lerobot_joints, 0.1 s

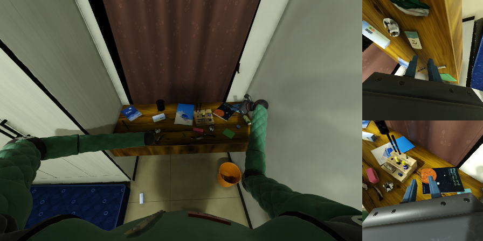R joints 24 11 19 77 49 -79 -77, 904 -431 184, 58 54 -61, 76 -62 18, 29. L joints 51 46 -95 104 10 -76 -41, 707 266 67, 58 31 -76, -73 61 -31, 26. Torso joints 916. Base. Camera 143 0 912, 65 -1 -76, -1 -100 0
{"right_j1.pos": 23.8, "right_j2.pos": 11.4, "right_j3.pos": 19.2, "right_j4.pos": 77.5, "right_j5.pos": 49.4, "right_j6.pos": -78.7, "right_j7.pos": -76.6, "right_grip.pos": 27, "left_j1.pos": 51.0, "left_j2.pos": 45.9, "left_j3.pos": -95.4, "left_j4.pos": 104.3, "left_j5.pos": 10.3, "left_j6.pos": -76.2, "left_j7.pos": -41.5, "left_grip.pos": 24, "t1.pos": 916.1, "forward.pos": 0.0, "left.pos": 0.0, "turn_left.pos": 0.0}

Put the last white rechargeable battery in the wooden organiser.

{"right_j1.pos": 23.8, "right_j2.pos": 11.4, "right_j3.pos": 19.2, "right_j4.pos": 77.5, "right_j5.pos": 49.3, "right_j6.pos": -78.7, "right_j7.pos": -76.6, "right_grip.pos": 27, "left_j1.pos": 52.9, "left_j2.pos": 48.9, "left_j3.pos": -98.5, "left_j4.pos": 105.1, "left_j5.pos": 11.4, "left_j6.pos": -74.7, "left_j7.pos": -49.2, "left_grip.pos": 24, "t1.pos": 915.5, "forward.pos": 0.0, "left.pos": 0.0, "turn_left.pos": 0.0}
